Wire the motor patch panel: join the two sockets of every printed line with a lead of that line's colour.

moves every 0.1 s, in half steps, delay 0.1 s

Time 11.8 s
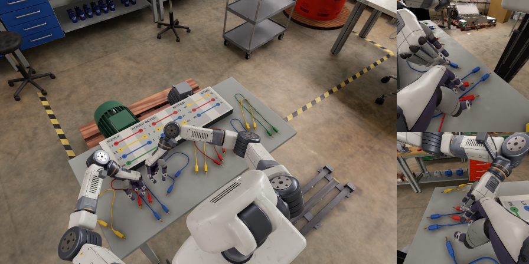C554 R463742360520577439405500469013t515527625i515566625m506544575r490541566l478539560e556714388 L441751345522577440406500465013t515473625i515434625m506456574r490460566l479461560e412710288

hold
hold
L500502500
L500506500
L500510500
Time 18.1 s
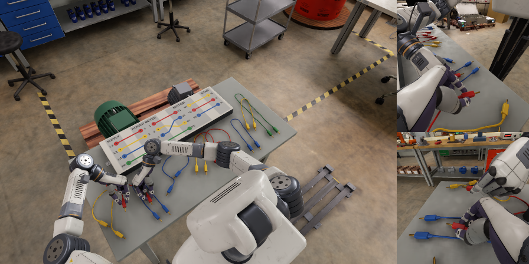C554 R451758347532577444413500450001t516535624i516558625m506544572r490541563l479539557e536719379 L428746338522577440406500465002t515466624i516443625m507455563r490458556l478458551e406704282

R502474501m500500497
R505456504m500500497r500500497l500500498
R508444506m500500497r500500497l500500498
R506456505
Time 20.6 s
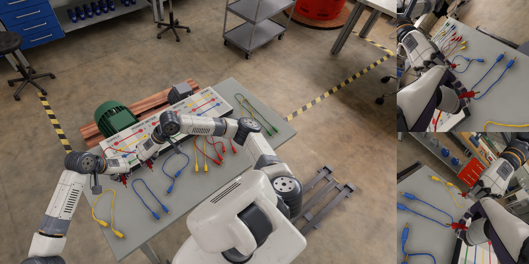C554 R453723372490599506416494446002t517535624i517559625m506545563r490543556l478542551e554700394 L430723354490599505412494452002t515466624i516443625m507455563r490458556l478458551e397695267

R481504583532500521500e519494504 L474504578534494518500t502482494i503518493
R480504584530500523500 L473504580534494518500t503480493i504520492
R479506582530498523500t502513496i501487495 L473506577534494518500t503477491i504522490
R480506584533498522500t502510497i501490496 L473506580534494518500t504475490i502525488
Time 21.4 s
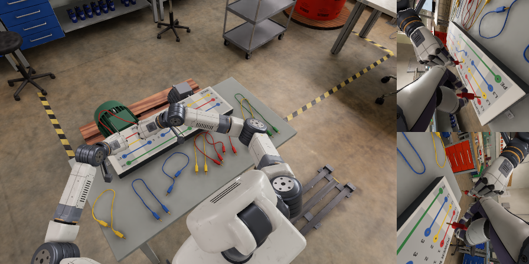C554 R443724410460578548419494442002t518535624i516558625m507545563r490543556l478542551e560702394 L418724390463579549417496444000t511465624i518444625m507455563r490457556l478458551e402700277

R467532568522500517500t501519493i503482493 L464534568523496512500
R464544555516500512500t502521491i504480491 L464546558517498510500
R468548543511500508500t502523490i505477489 L469554545512498507500
R477542528508500503500 L477546528
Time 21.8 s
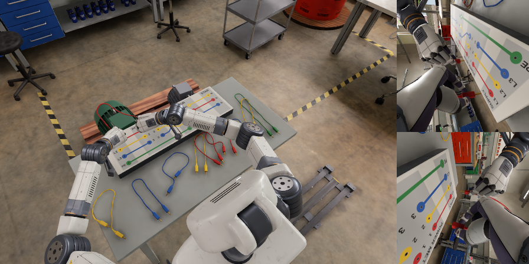C554 R437730425451564559420494440001t518536624i517558625m507545563r490543556l478542551e557706392 L410729405455566561419499441001t515465624i517444625m507455563r490457556l478458551e407706283

R486530515t502522491 L486532515503500502500
R494514505502500501500t501516494i503483493 L495516506t505478491i503522490
R499506502t500509497i502490497r500501499 Lt504485495i501515494r500500499
L500500500t504489497i501511496
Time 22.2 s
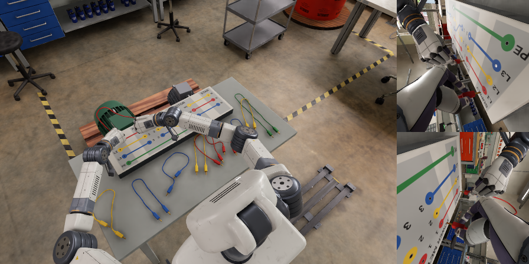C554 R433737430450561561420495440001t518536624i516558625m507545563r490543556l478542551e552709390 L407737410453563562420499441001t516466624i517444625m507455563r490457556l478458551e410708286

hold
Lt502488496
Lt501488496
hold
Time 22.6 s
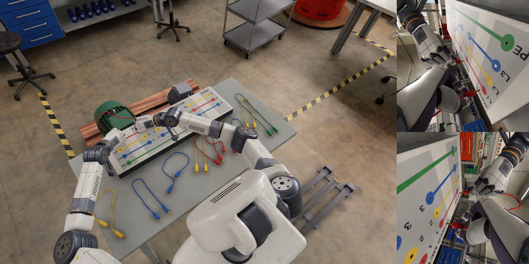C554 R433737430450561561420494440002t517535624i516559625m507545563r490544556l478542551e552709390 L407737410453563562420499441003t518467624i516443625m507455563r490457556l478458550e410708286

hold
Lt500488496
hold
hold
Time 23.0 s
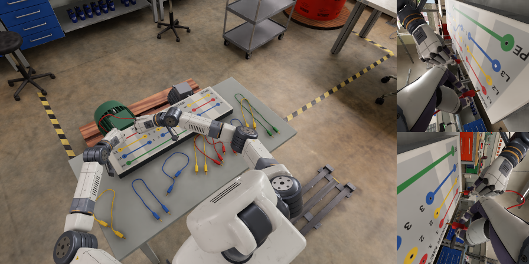C554 R433737430450561561420494440002t517535624i516559625m507545563r490544556l478542551e552709390 L407737410453563562420499441003t518467624i516443625m507455563r490457556l478458550e410708286

hold
R503502500501500498500 L500502500498500503500
R503506500502500497500 L502506501496500509500
R503508500502500494500e499490504 L503508502494500511500t500488497
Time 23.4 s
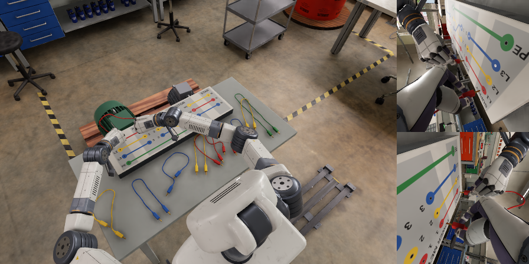C554 R433737430450561561420495440002t517535624i516559625m507545563r490544556l478542551e553709390 L407737410453563562420498441003t517467624i516443625m507455563r490457556l478458550e410708286

R503510500502500494500 L504510501493500510500
R503510500 L501512498
R501512498 L500512500
R500510500 L500512500
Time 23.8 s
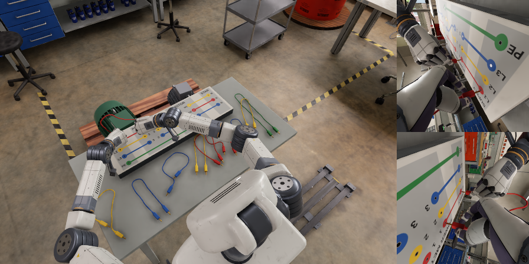C554 R434739430452562562420498440002t517535624i516559625m507545563r490544556l478542551e553708391 L407738410449562560420491441003t516467625i516443625m507455563r490457556l478458550e410708287

R500508500 L502510501
R500506500 L500508500t501486495i503514495
Lt500488496i502512496
Lt500486495i502514494
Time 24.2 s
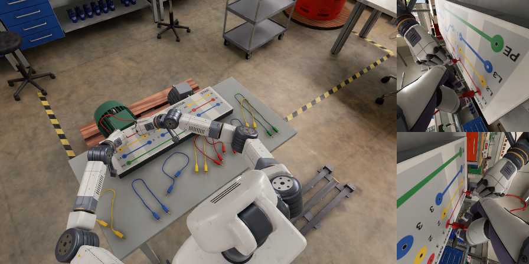C554 R434741430452562562420498440002t517535624i516559625m507545563r490544556l478542551e553709391 L407740410449562560420491441002t516466624i516443626m507455563r490457556l478458550e411708287

Lt501484494i502518493
Rt500511497i502487495 L497502500t501486495i503515494
R499506502t500514496i502484494 L496506499t501484495i503517494
R499512504t501515495 L496512499t502482494i504520492
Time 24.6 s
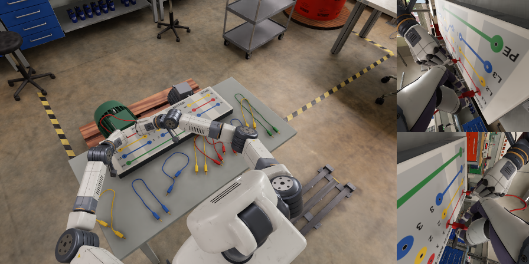C554 R434741430452562562420498440002t517535624i516559625m507545563r490544556l478542551e553709391 L407740410449562560420491441002t515466624i516443625m507455563r490457556l478458550e411708287

R499518504t501518494i503482493 L494518498t502478492i504523490
R499522504t502521492i504478491 L494524498t502475490i502527487
R499526504t503524490i505475488 L490532497t503471487i501530484
R501528506t504527488i506471486 L488530499t505468485i506533482
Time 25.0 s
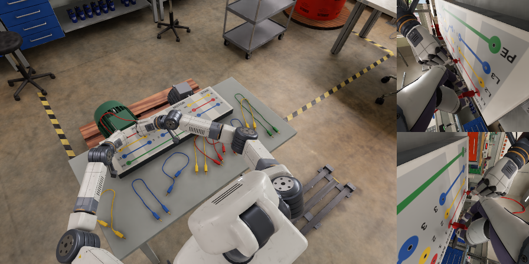C554 R434743430451561562420498440001t516536624i516559625m507545563r490544556l478542551e552710390 L407742410449561560420491441001t515465624i517443626m507455563r490457556l478458550e411709287

R502530507t504530486i506468483 L488532499t506465482i507535479
R501534508t505533483i507466480 L490536500
R500536510 L489536502
Rt507532484 L487536500
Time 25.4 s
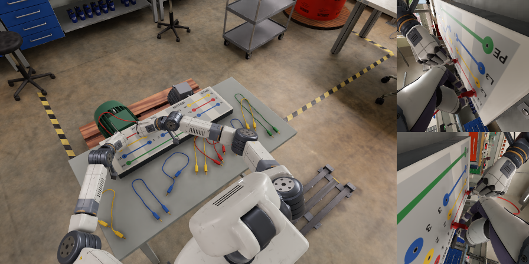C554 R434744430451560563420497440000t514537624i516559625m507545563r490544556l478542551e552711389 L407743409449560561420492441001t513465624i516443625m507455563r490457556l478458550e411710287

Ri507466481 L487536500
hold
hold
hold
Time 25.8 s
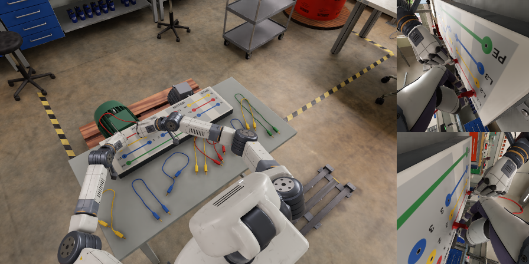C554 R434745430450560563420497440000t514537623i516559625m507545563r490544556l478542551e552711389 L407743409449560562420492441000t513464623i516443626m507455563r490457556l478458550e412710287

hold
hold
L486538502
L484542501
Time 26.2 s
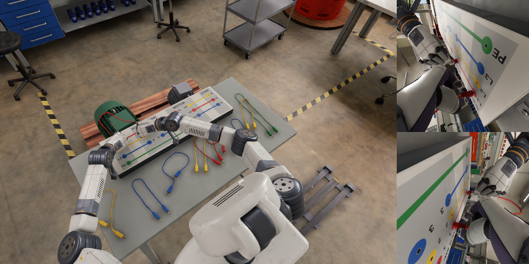C554 R434745430450560563420497440000t514537623i516559625m507545563r490544556l478542551e552711389 L407743409449560562420492441000t513464623i516443626m507455563r490457556l478458550e412711287

L484542501
L484540501
Rt508531484
hold
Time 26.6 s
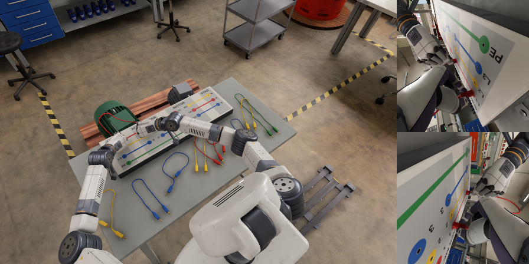C554 R434745430450560563420497440000t514537623i516559625m507545563r490544556l478542551e552711389 L407744409449560562420493441000t513464623i516443625m507455563r490457556l478458550e412711287

hold
R501518506 L487528500
R500510503 L492514501e494490501
R500502503 L496502502
R501494498 L500494500496498502500
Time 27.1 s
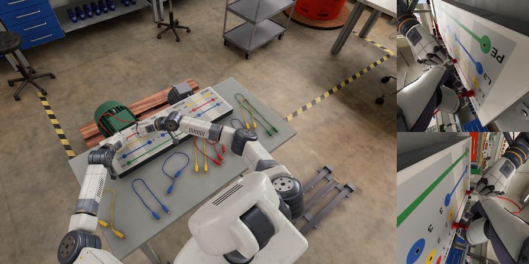C554 R434744430451561563420498440000t515537624i516559625m507545563r490544556l478542551e552711389 L407744410449561561420492441001t513464623i516443625m507455563r490457556l478458550e411710287

R501494498t507532484i508465480 L500494500
hold
Rt506529486i507468483
Rt505531485i507467482
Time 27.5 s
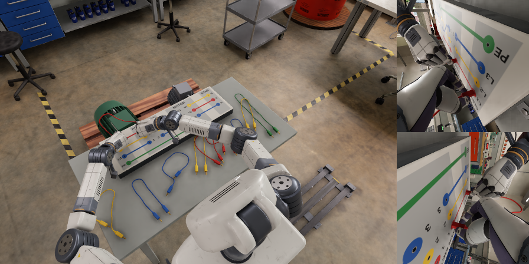C554 R434744430452562562420499440000t517537624i516558625m507545563r490544556l478542551e552710390 L407744410449562559420491441001t516465624i516443625m507455563r490457556l478458550e411709287

Rt506532483i508466480 Lt503466482
hold
Rt504525489i505473487 Lt501473488i505528486
R501500498t501509497i501490497 L500498500t500491497i501510497
R501502498t500499500i500501500 L500502500t500501500i500499500
Rt500497500i499503500 Lt500503500i499497500
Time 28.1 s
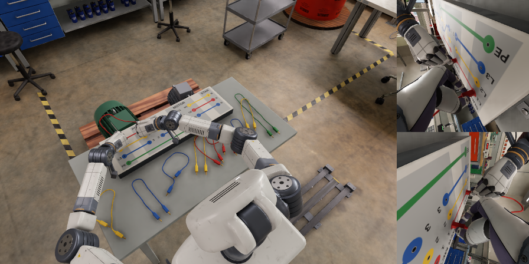C554 R434744430452562562420499440000t517536624i516559625m507545563r490544556l478542551e552710390 L407744410448562559420491441001t515465624i516442626m507455563r490457556l478458550e411709287

Rt501495500i500504500 L501502498t500505500i500496500
R504498491t500491500i500507500m500499505r500498504l501498503 L508498493t500508500i499492499m500501505r500502504l500502504
R514492481t499493500m500499504r500499503l500499503 L515494484t500505500m500501504r500501503l500501503
R529482467t498496500i499502500m500499507r500498506l500499504 L526484465i500496500m500501507r500502507l501502506
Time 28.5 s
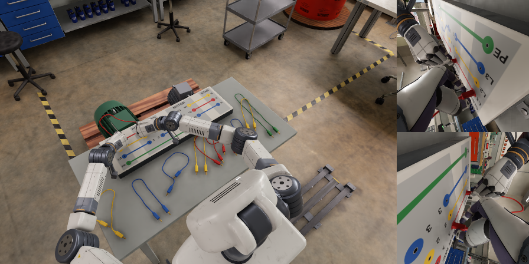C554 R434744429452562562420498440009t517531624i516564625m507545564r490543556l478542552e553710390 L407744409448562559420490440009t515471624i516437626m507455564r490458556l478459551e410709286

R542472454r500499503l500499502 L537474447r500501504l501501503
R549466441496500495500i500499500m500501504l501498504 L543466435496500495500i500501500m499499504l500500502
R549466434492498491500m500501503r500500502 L541466431492498491500m499500502r500500502l500500502
R537472433486496485500m500500502l501500504 L534474431486496485500m500500502r500501503
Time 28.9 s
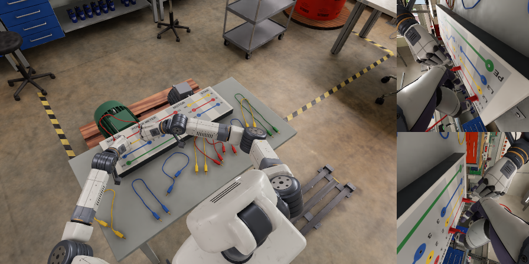C554 R443739419453563562420499440014t515527624i515567625m507544570r490541561l478540556e563710391 L415738399449563559420491441014t515473624i515433626m507456570r490459562l478460556e407710278

R526482432481494478500m500500502r500500502l501500502 L527484433481494478500m500500502r500500502
R517486430476494475500r500500502 L522490437477492473500m500500502r500500502l501500502
R513490432474494471500m500500502r500500502 L520492440474492471500m500500502
R513492432474492471500 L518492439474492471500
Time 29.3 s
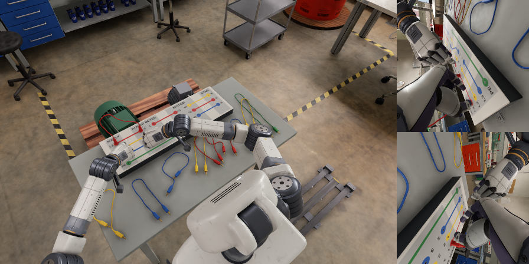C554 R449735406459574553422502437014t515527624i515567625m507544573r490541564l479539559e566707393 L421734385455574550421494438013t515473624i515434625m506456572r490460565l478461558e403708269

R514492431473492473500r500499501 L518492439475492469500
R513492430473494473500r500499501 L519494437475492469500
R511492431474494471500e462480504 L518494439474492471500
R511494431474492471500e463482503 L518494439476492472500
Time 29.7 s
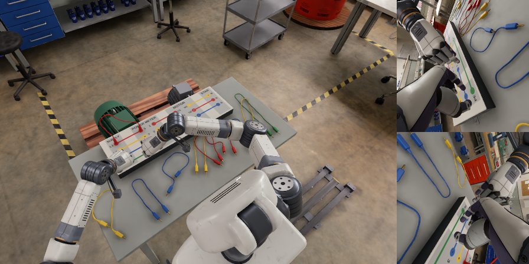C554 R453733388476591533427505432014t515527624i515567625m507544574r490540566l479539559e560703394 L426733369473591531425500434013t515473624i515434625m506456574r490460566l479461559e400706264

R513494432474492471500 L518494439476490472500
R513494432474494471500 L518496439474490471500
R511494431473494473500 L517496440474492471500
R509498437473494473500 L513498445476492472500
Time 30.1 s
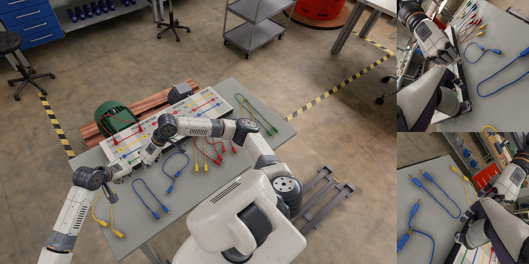C554 R457732372496599514432507427014t515527624i515567625m507544574r490540566l479539559e552700394 L431732355492599512430503428013t515473624i515434625m506456574r490460566l479461559e399704257

R509500442474492471500 L510502453477492470500
R505504449476492472500 L503508465475492469500
R502508457475494474500 L495514476474492471500
R502512464473494473500 L490518487476492472500
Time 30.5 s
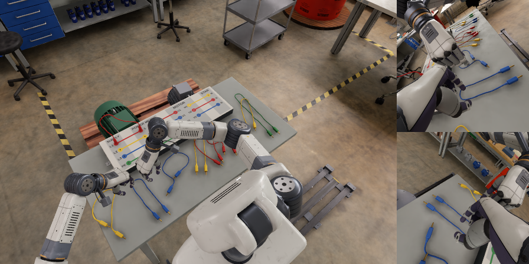C554 R459732359516599495437507422014t515527624i515567625m507544574r490540566l479539559e543701391 L434733344514599494436505424013t515473624i515434625m506456574r490460566l479461559e398705252

R501512466474494471500 L489520492476492472500e502506507
R499514467476494472500 L488520493476492472500e503506510
R501514466475492474500 L487520490476492472500
R501512466475492474500 L489522492476492472500
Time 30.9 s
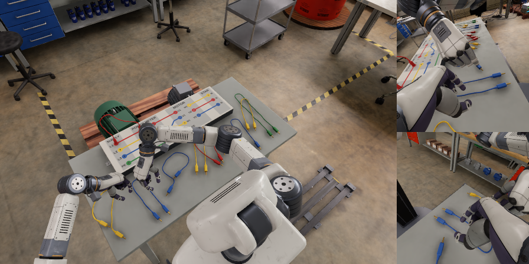C554 R460734350537590478442504419014t515527624i515567625m507544574r490540566l479539559e534704387 L433736341535591478441503419013t515473624i515434625m506456574r490460566l479461559e399706253

R500510470480494477500 L490520493479492474500
R501510478485496484500 L492514494484494481500
R501506488493498490500 L496508495491496488500
R501502496496500495500 L500504497495498494500
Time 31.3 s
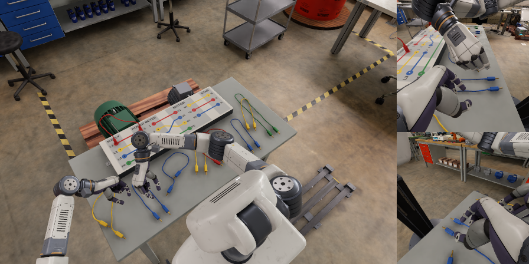C554 R461736343552578467446500416014t515527624i515567625m507544574r490540566l479539559e527707382 L431740339553579467446501416013t515473624i515434625m506456574r490460566l479461559e400709255

hold
R500500500
hold
hold
B500504500
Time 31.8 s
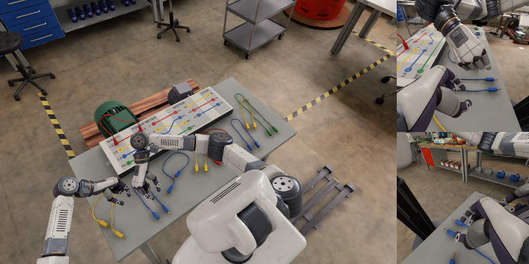C554 R461736343554577465446500416014t515527624i515567625m507544574r490540566l479539559e527708381 L431740338555576466447500415013t515473624i515434625m506456574r490460566l479461559e401710255

B500515500
B500531500
B500545500
B500554500
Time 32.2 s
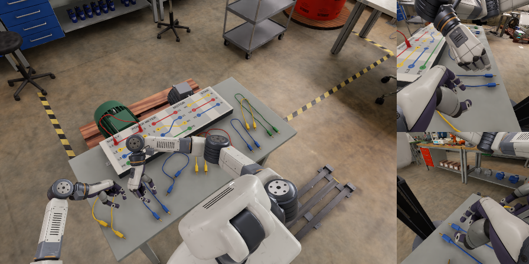C554 R455736338554577465446499416014t515527624i515567625m507544574r490540566l479539559e522708377 L425740334555576466447500415013t515473624i515434625m506456574r490460566l479461559e396710252

L494502495500500500500 B500555500
R500500500 B500552500
B500543499
B500529499
